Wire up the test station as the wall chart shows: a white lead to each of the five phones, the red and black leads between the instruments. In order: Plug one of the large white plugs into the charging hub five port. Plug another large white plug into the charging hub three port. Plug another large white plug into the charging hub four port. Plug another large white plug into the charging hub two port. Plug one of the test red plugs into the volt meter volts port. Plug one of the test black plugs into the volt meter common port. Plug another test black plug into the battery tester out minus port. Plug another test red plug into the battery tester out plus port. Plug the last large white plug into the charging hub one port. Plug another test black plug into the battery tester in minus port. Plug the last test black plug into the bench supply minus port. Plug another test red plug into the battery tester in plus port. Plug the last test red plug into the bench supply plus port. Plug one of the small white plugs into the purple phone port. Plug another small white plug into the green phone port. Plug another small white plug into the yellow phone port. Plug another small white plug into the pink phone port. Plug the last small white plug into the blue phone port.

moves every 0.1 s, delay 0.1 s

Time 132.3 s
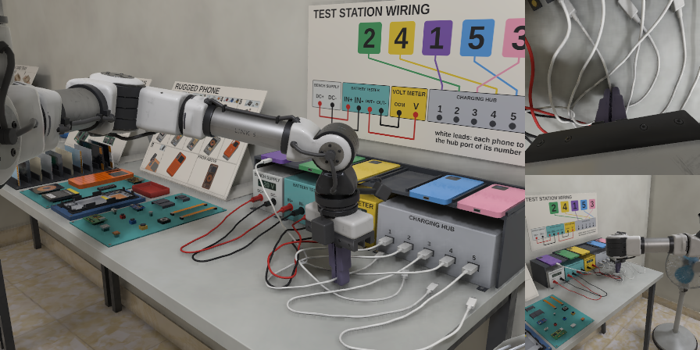C516 R532600437508599506558500419002e440526452

R494490495
R491489492
R488490489e491490502
R485492487
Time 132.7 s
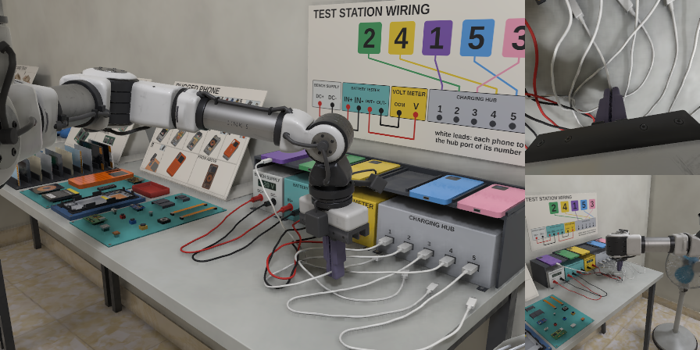C516 R528596434508599506559500419002e437523452

R482494486
R481496486
R481497486
R481499485
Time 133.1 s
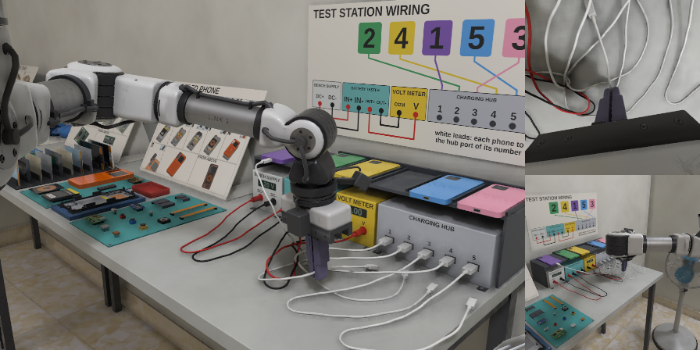C516 R520594428508599506558500419002e430521453

R481500485
R481502485e487497500
R481503486e487495500
R483505487e490501501
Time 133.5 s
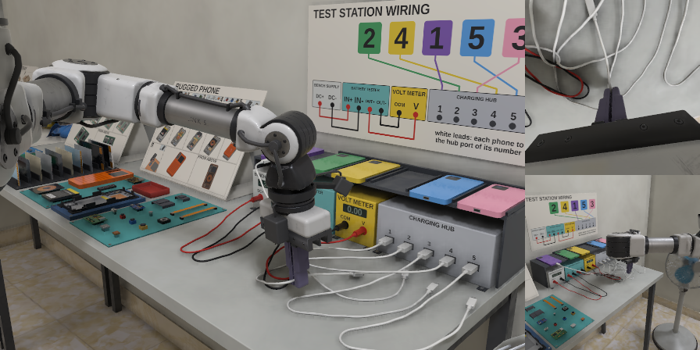C516 R512594421509599506559500419002e424520453

R485508489e493504499
R489510492
R492510495
R495509496
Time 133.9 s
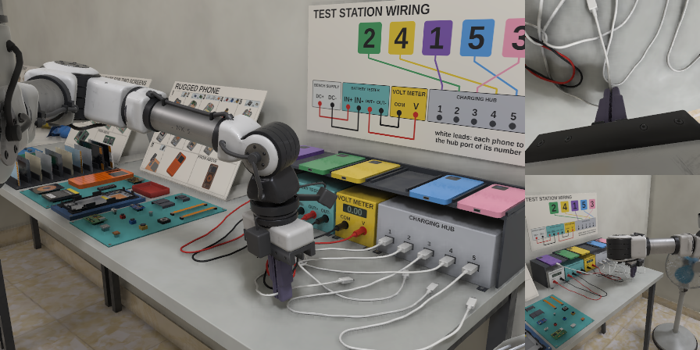C516 R506598418508599506558500419002e421522453

R498506498
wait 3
R500500500500500500516
hold
hold
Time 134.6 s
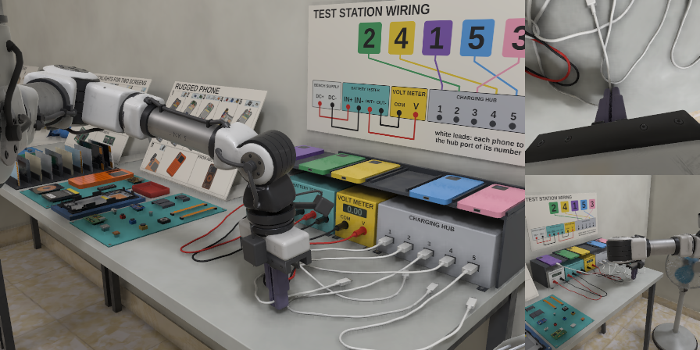C516 R506599417508599506558500419002e421523453

hold
hold
hold
R500498500
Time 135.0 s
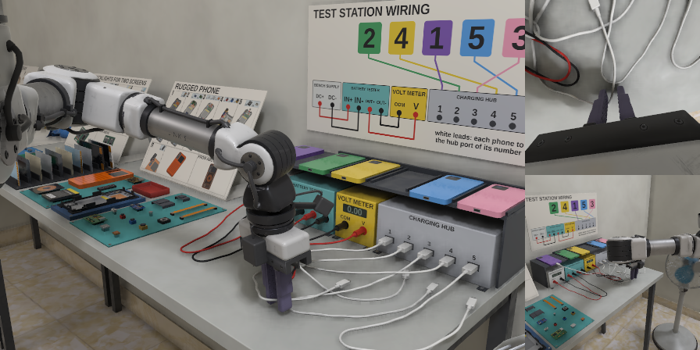C516 R506599417508599506558500419018e421523453

R500496500
R502492501
R504487503501500500500
R510485507501500499500
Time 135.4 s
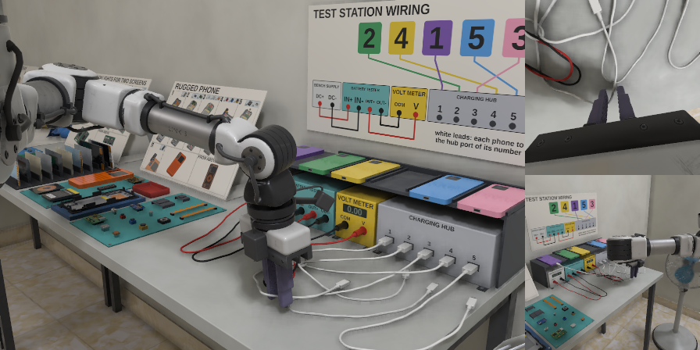C516 R507596418508599506558500419018e421522453

R518487511502501498500
R527489517502501497500e516494500
R534492521503501496500e517496501
R537494524503501495500e519499500
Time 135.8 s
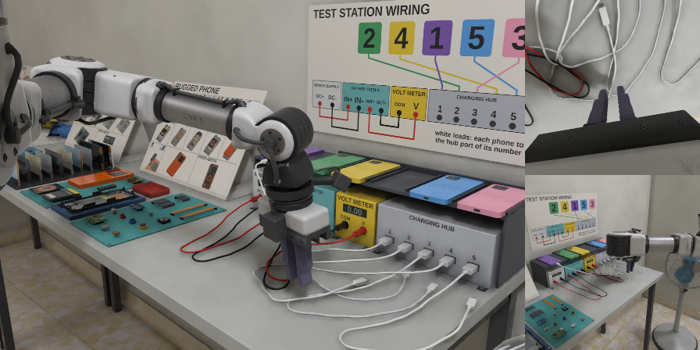C516 R518591425513599509557500418018e427520453

R537497525503501496500e520501500
R534500525502501497500e520503499
R529501523
R522501518501500499500
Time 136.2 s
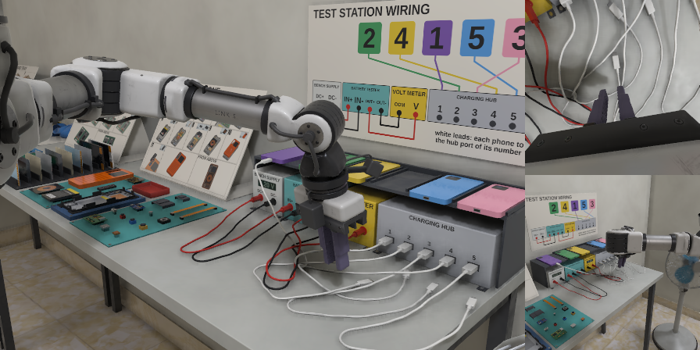C516 R532591435517598512556500417018e436521452

R514500512
R507501507
R503501503500500499500
hold
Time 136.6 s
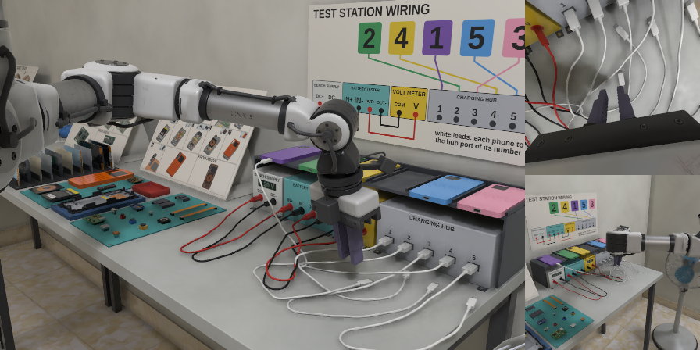C516 R537591438517598512556500417018e439522452

hold
hold
R505501499501502499500
R510502497502503497500
R512502497503504496500
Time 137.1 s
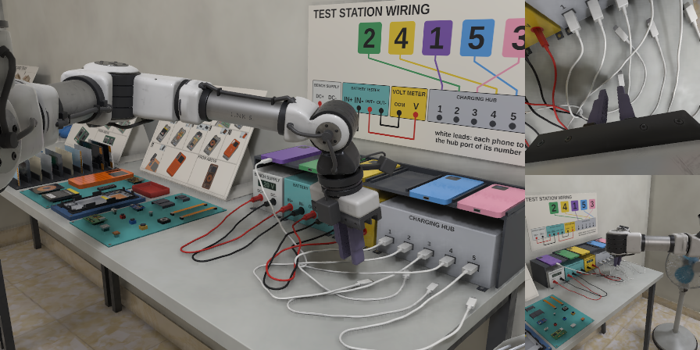C516 R538591438519597513555500416018e440522452

R511501497503504497500
R506501498501502498500e503498500
hold
hold
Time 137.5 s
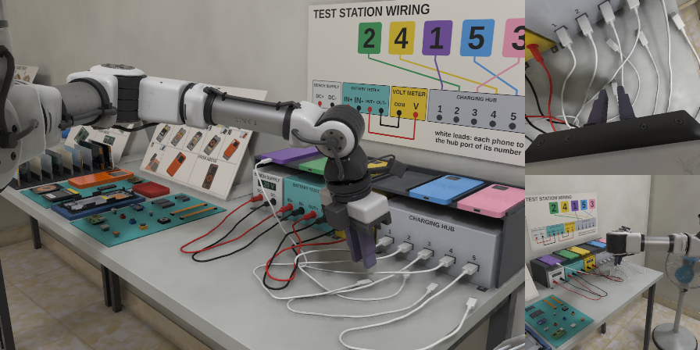C516 R542592437524596514552500414018e441522452

hold
R499503500503500504500
R497506499505500509500
R496508499506500512500
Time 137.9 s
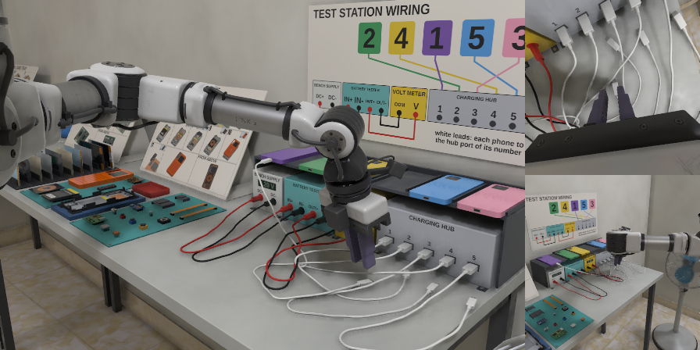C516 R541593437520597517551505414018e445521451

R496510499507500513500
R498510499505500509500
R501509500
R502507499499500500500
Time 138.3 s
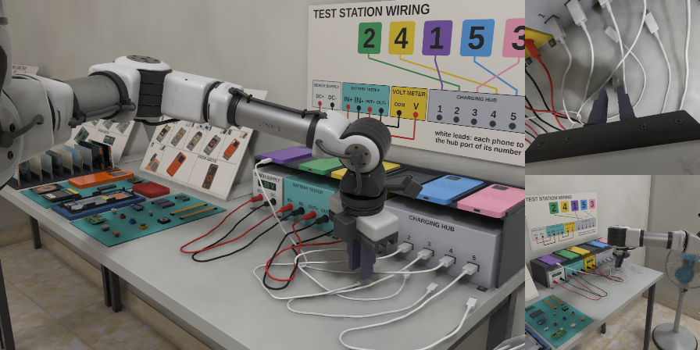C516 R540597437505597525550519415018e453521449

R502505498497500498500
R502505498494500496500e491505503
R501506499491500495500
R500506500491500495500
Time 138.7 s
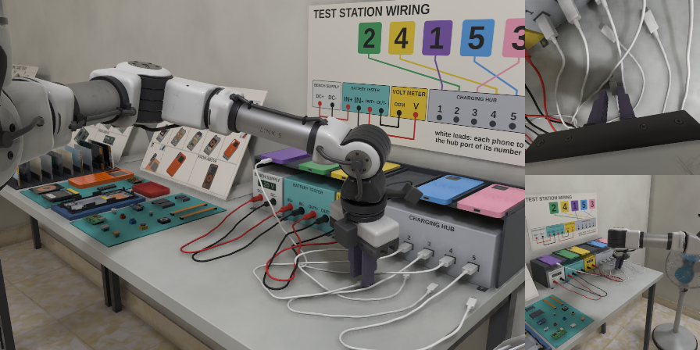C516 R541600436509598519550512414018e450523450

R500506500492500495500
R500504500495500497500
R500502500
hold
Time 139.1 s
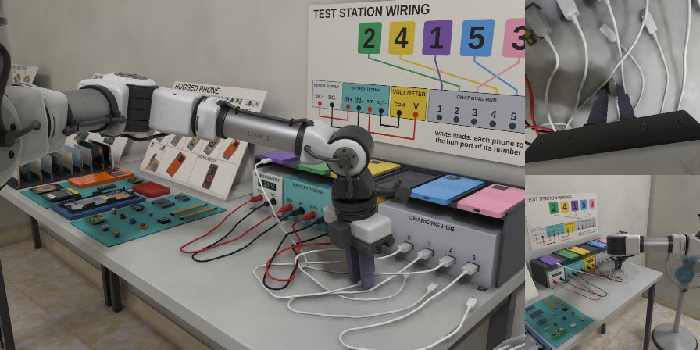C516 R541601436514599509551500414018e446527451

hold
R500502500500500500482
hold
hold
hold
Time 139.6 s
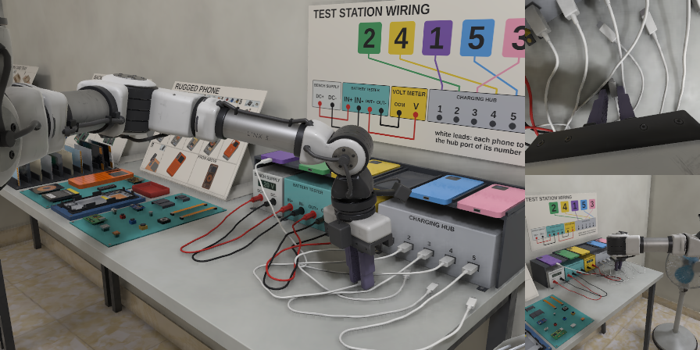C516 R541601436514599508551500414012e445527451

hold
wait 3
R499501499
R498499498
R496496497
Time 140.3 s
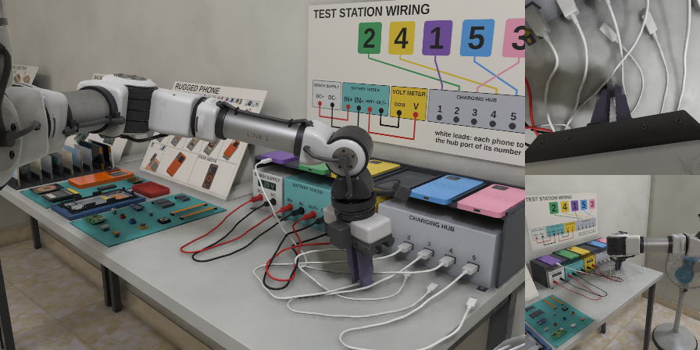C516 R541601436515599509551500414011e445527451

R495491497
R494484498
R493479500501499500500
R490475506501498499500
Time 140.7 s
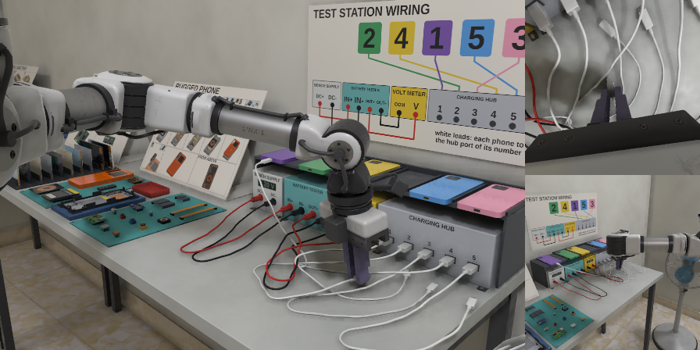C516 R538596435514599509551500414011e442524451

R486472513500498499500e482481502
R481470521501496499500
R478469527501495498500
R479472534501495498500
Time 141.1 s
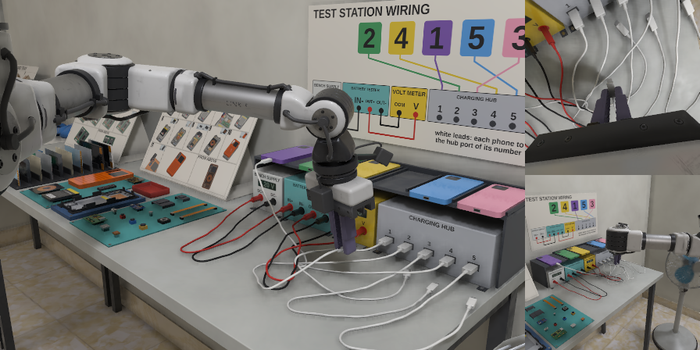C516 R532584442516598511555501417011e432516452

R482477539502495498500e475490500
R487481543502495498500e481489499
R490484546502495498500
R491486548502495498500
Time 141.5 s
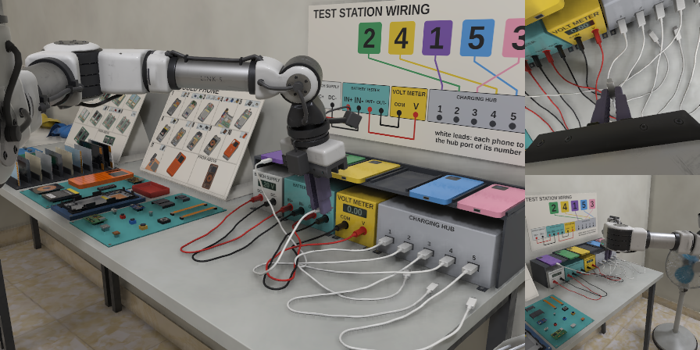C516 R525574460518597515561500421011e423513452

R491486549502495498500
R491489548502496498500e496499500
R492493546502496498500e498499500
R493498542e500501500
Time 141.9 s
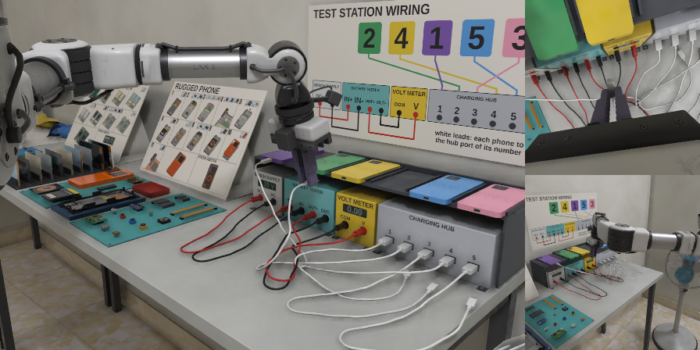C516 R521568481520596518566500425011e421512452

R495503537501498499500e505505501
R499505529e507506501
R501505520e508504501
R502503512
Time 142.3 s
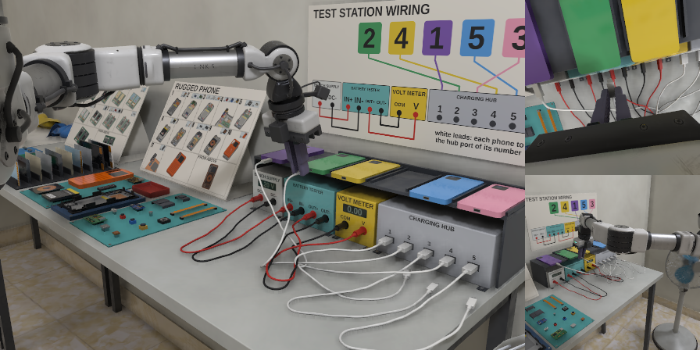C516 R520570495520596519568500427011e423515452

R503501506
hold
hold
hold
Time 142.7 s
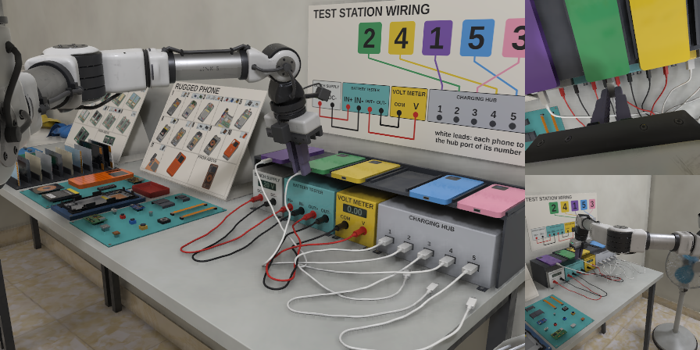C516 R520571498520596520568500427011e424515452

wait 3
R501500502
R502501503
R502501503
R503501504500500500500
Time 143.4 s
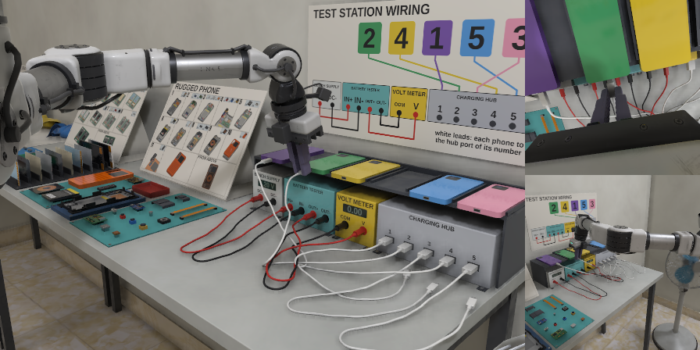C516 R521571498520596519568500427011e425515452

R504501505
R505501505
R505501505
R505501505
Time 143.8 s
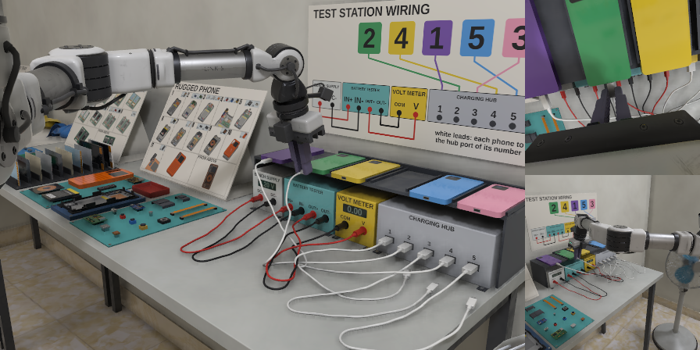C516 R521571499519596518568500427011e427515452

R506501506
R507501506
hold
hold
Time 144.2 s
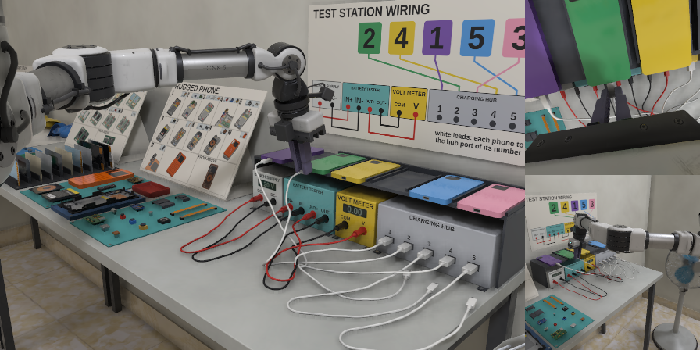C516 R521571499518597517568500427011e429515452

R505501505
R504501504
R503501503
R502501501
R501501500
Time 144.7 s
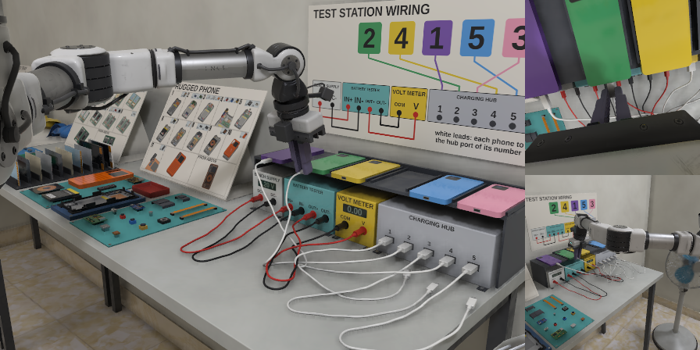C516 R521571499519596519568501427011e427515453

R500501499
hold
hold
R500501499500500500510
R500501499500500500507
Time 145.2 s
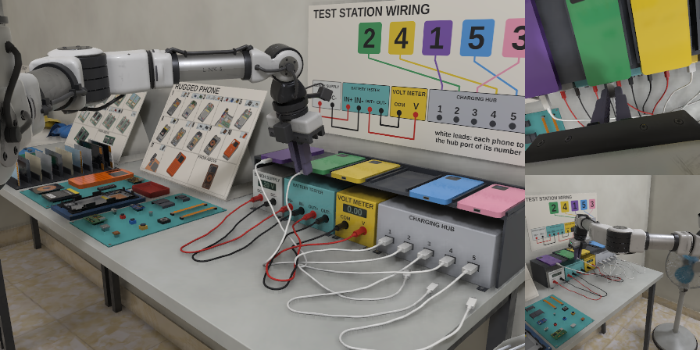C516 R521571499520596520569500427011e426516453

hold
hold
hold
R499500500
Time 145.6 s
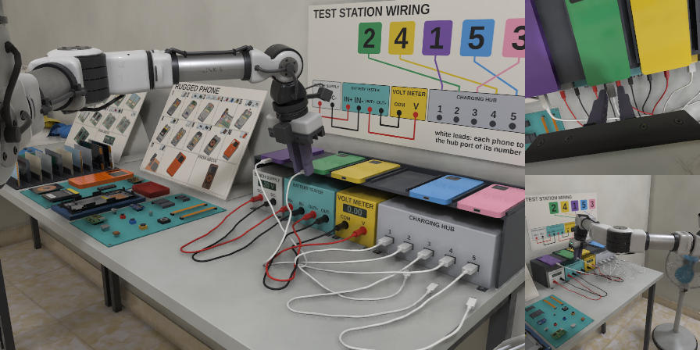C516 R522571499520596520569500427018e426516452

hold
R499497500
R499494499
R500491496
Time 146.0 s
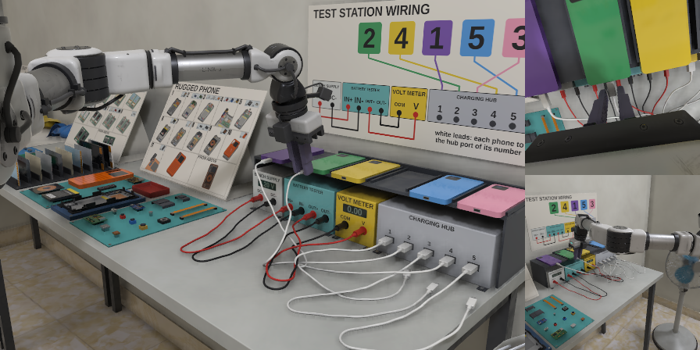C516 R521570499520596520569500427018e426515452

R502489491e498491499
R508489483501500499500e499490499
R514491475e502492499
R522495466501500499500e507493499
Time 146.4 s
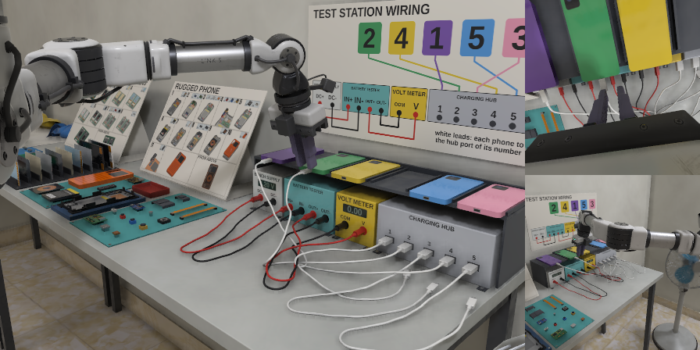C516 R524565492521596521569500427018e426512452

R528498460502499498500
R531501457502499497500
R531503457502499497500
R531508458502500498500e523500499
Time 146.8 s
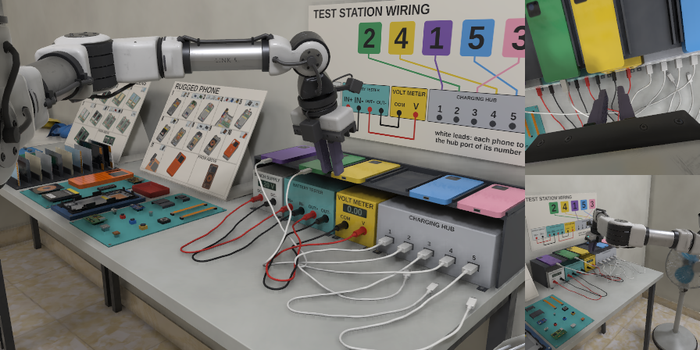C516 R537565473525594524570500428018e432511452

R530514460503500498500e524500498
R528521462503499497500e524506498
R526527464502499498500e526510497
R525530467502499498500
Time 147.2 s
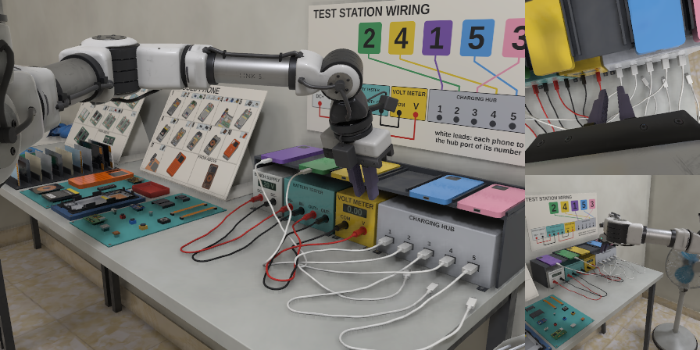C516 R549574456527592528570501429018e443513451

R523532471502500498500
R517531478501500498500
R511528485
R506521492501500499500e508508498
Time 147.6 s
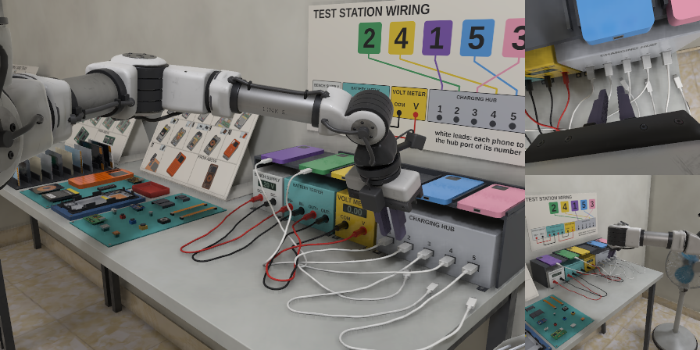C516 R557587446529591530571500429018e452521449

R502514497
R500506500
hold
hold
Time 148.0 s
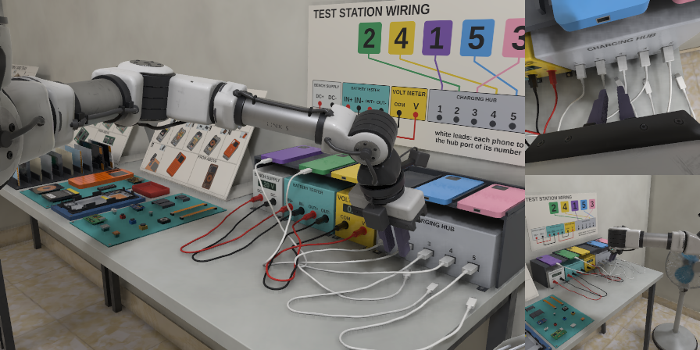C516 R557591445530590531571501429018e453522449

hold
R500500500500500500482
hold
hold
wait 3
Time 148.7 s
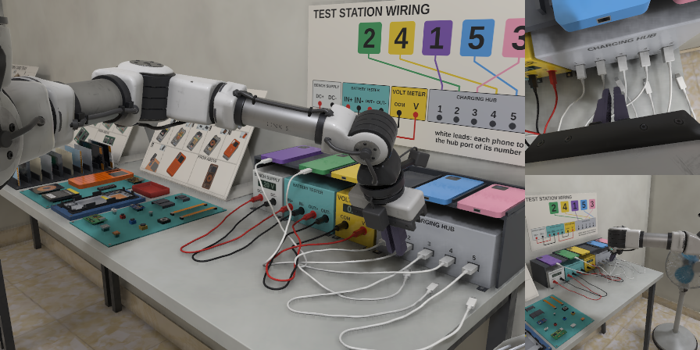C516 R557591445530590531571501429000e453522449

R501502499
R502505499499501500500
R502509500
R502513501
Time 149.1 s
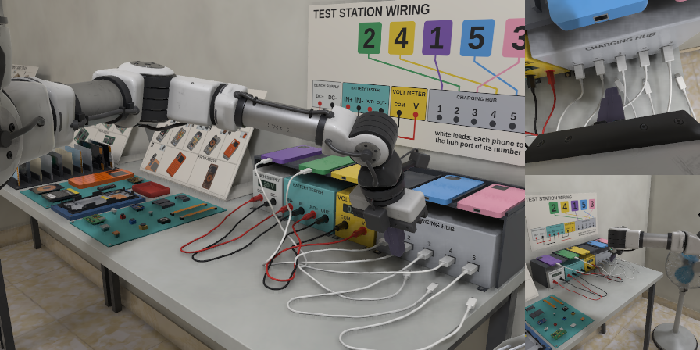C516 R558592445530591530570500429000e454523449

R502513502
R502511502
R502507501
R501503500
